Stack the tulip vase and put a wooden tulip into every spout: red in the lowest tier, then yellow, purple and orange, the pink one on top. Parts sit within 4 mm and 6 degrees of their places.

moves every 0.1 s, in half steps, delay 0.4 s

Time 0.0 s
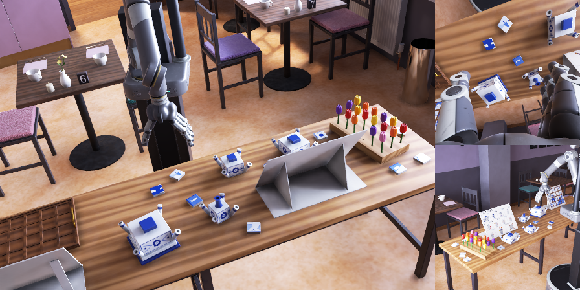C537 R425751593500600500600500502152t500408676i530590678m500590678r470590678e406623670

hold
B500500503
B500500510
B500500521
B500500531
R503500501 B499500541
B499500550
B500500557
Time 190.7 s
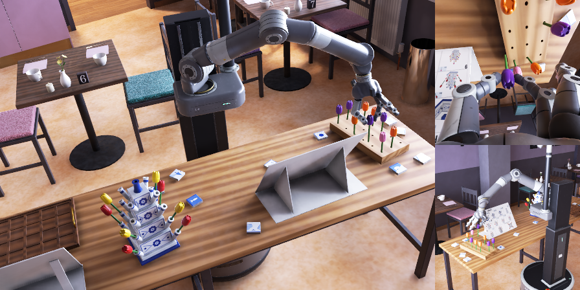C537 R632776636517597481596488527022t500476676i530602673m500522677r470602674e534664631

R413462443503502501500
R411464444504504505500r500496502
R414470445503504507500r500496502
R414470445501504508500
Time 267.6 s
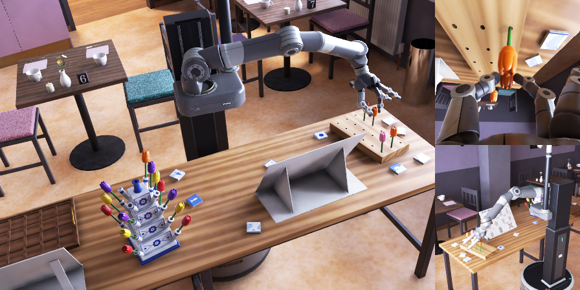C537 R650794678526585454588500548025t500473676i530624657m500522679r470624657e551696669

R497436497i500492506r500492506
R491438493i500492505r500492505
R467456479503502501500i500492505r500492505
R444472460503504501500i500492505r500492505e477434440
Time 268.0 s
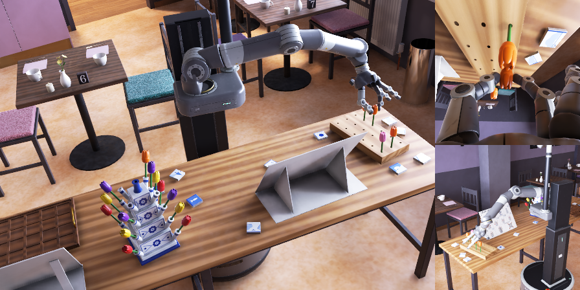C537 R650790678526585454588499548022t500474676i530617663m500519678r470617663e551694668

R425478445503506501500i500492505r500492505e469428426
R414480439505508502500i500492505r500492505
R410480436505508502500i500494503r500492504
R415482438505508502500
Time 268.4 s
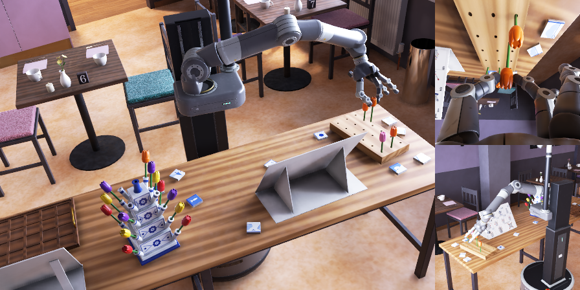C537 R645779674526585454588499548022t500474676i530607670m500519678r470607670e548683664

R447490462
R481496486i500497501r500498501
hold
hold
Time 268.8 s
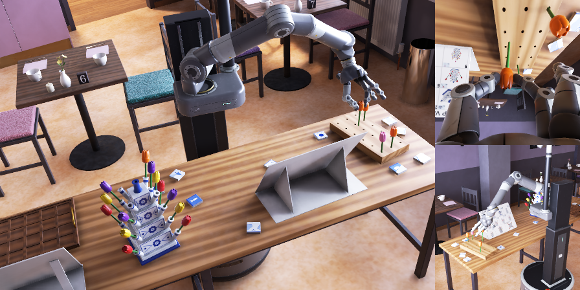C537 R627774661524586456590497544022t500474676i530598675m500519678r470598675e540666648

R462492471501504502500
R424482443503506503500e450452447
R408476430507508501500
R409478432507510501500
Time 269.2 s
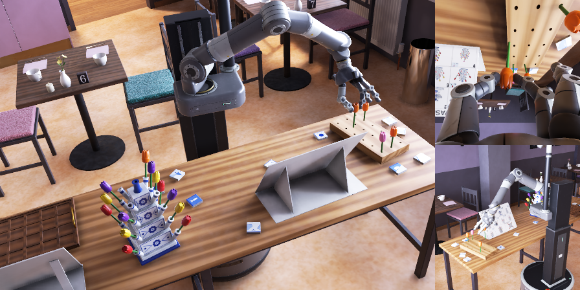C537 R622773658523587456591498542022t500474676i530595676m500519678r470595676e536661644

R412480435505510502500
R412480435505508502500
R410478431505508502500e422452463
R409478432506510504500e420456469
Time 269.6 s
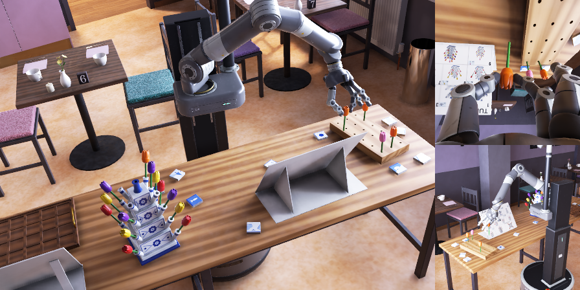C537 R607770646520589458592497538022t500474676i530595676m500519678r470595676e527652635

R410478431506510504500e417456478
R411478433505510502500e414456486
R411476433505510502500
R413476432506510504500
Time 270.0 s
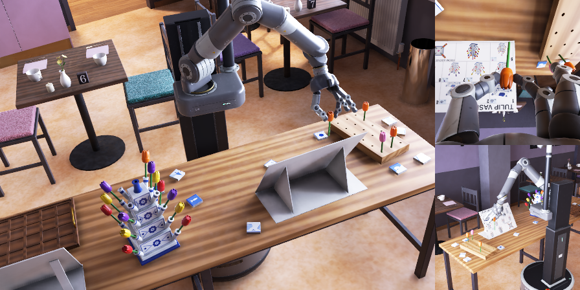C537 R587765632517590460595496532022t500474676i530595676m500519678r470595676e510641627

R413478432506510504500
R413478432505510502500
R411478433505510502500
R411478433505510502500e433468548
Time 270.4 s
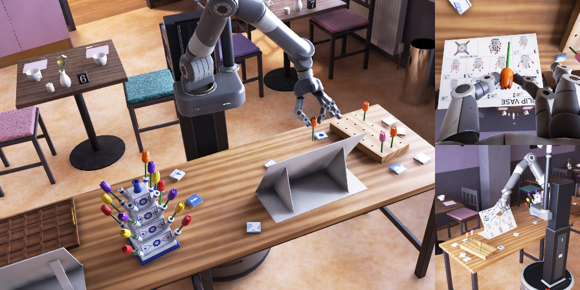C537 R568760618514592463597496525022t500474676i530595676m500519678r470595676e491631624

R414478434507510501500e448470561
R416476435507510501500e459476563
R416476435505510502500e466482553
R416478433506508504500e470488543
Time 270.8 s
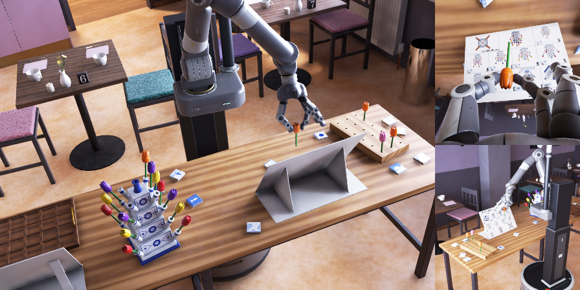C537 R548756603510594466598496519022t500474676i530595676m500519678r470595676e473623629

R413478432506508504500e478492535
R411478433505510502500e482494529
R412476435505510502500
R412478435505510502500
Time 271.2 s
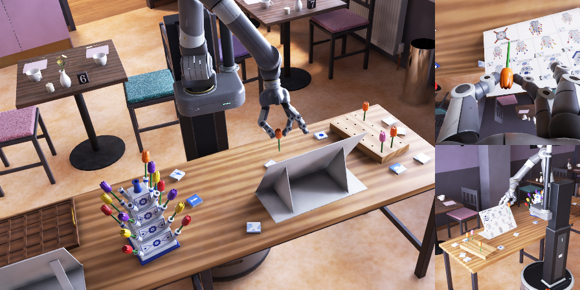C537 R530751589507595470599496511022t500474676i530595676m500519678r470595676e463617643

R411478433505510502500
R410478436508508503500
R412478435508508503500
R411480433505510502500m500488496
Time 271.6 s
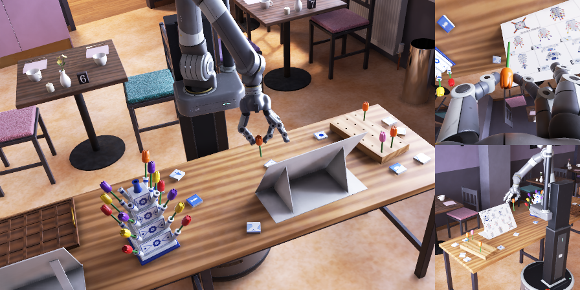C537 R510746574504596474600497504022t500474676i530595676m500519678r470595676e458616649

R411480433505510502500
R410478436505508502500
R410480436505508502500
R410482436506510504500
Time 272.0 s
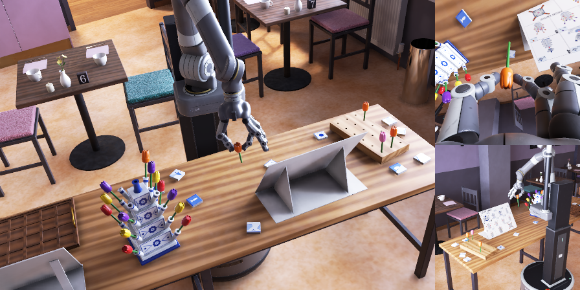C537 R491741560502598479600498498022t500474676i530595676m500519678r470595676e454616647

R412482435506510504500
R412482435503508503500
R410482436503508503500
R408482437505508502500e453528455
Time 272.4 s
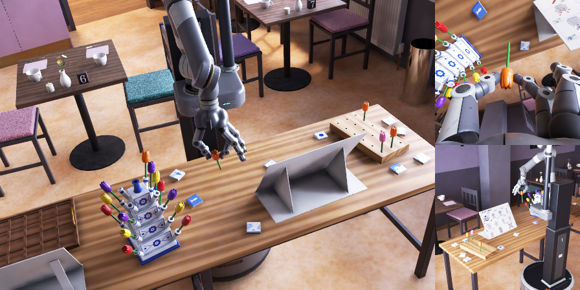C537 R471737546500599484600499491022t500474676i530595676m500520678r470595676e446618639

R408484437505508502500
R408484437505508502500
R411484438503508503500
R411484438503508503500
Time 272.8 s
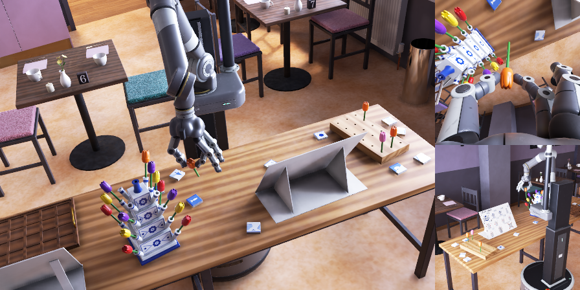C537 R451733532497599488599501485022t500474676i530595676m500520678r470595676e437623630

R408486437503506503500
R408488437503506503500
R409488438503506501500
R409488438503504501500
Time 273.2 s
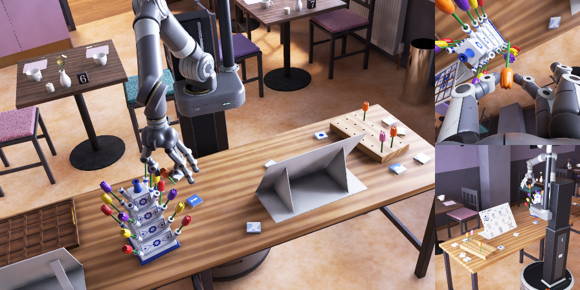C537 R431729518496600493598502479022t500474676i530595676m500520678r470595676e428630619

R408492441501502502500
R415496447
R440504466
R469512489
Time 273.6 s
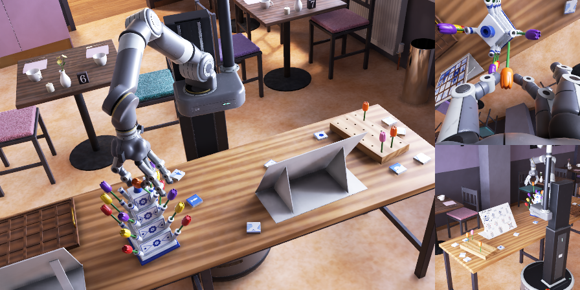C537 R410726504496600496597503475022t500474676i530595676m500520678r470595676e422642606

R491510499
hold
hold
R500498500
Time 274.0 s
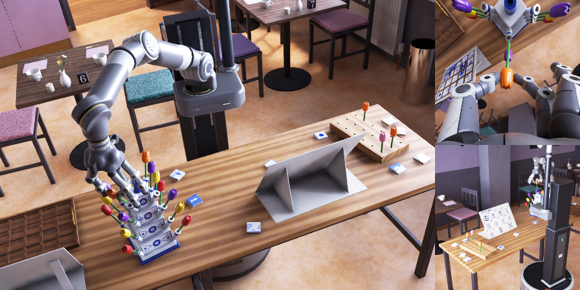C537 R395726495495600497597504474022t500474676i530595676m500520678r470595676e418656594

hold
R503504507499500503500
R510510513e491480521
R510516518e490482522
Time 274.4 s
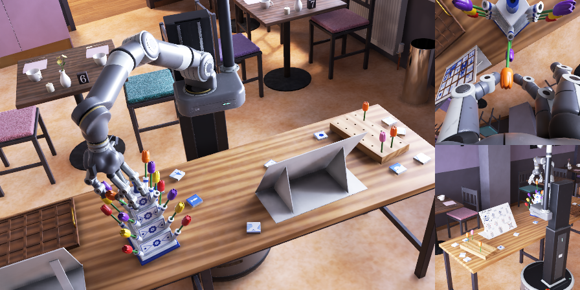C537 R394727495495600496597504474022t500474676i530595676m500520678r470595676e418656594

R507524517
R506532519
R507536521
R505534522
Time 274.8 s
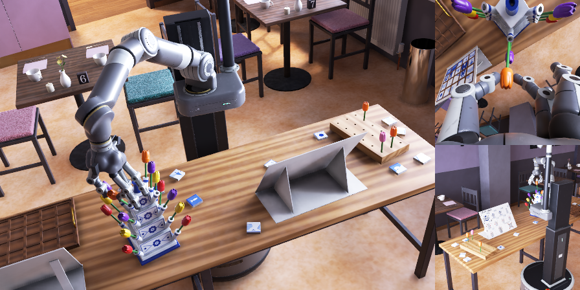C537 R395728497493600496597505474022t500474676i530595676m500520678r470595676e417654596

R503530518
R503520512
hold
hold
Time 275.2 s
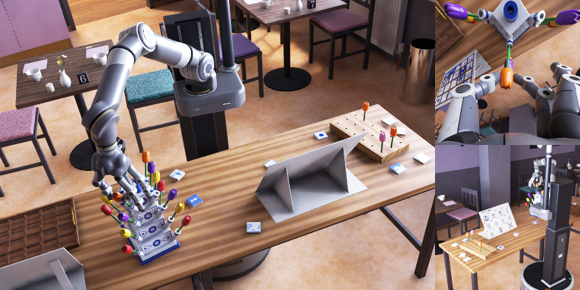C537 R396736501493600496596505474022t500474676i530595676m500520678r470595676e415651600

hold
R500500500t500508497m500490497
R500502500t500503499m500496499
Rt500499500m500501500
Rt500498500m500502500
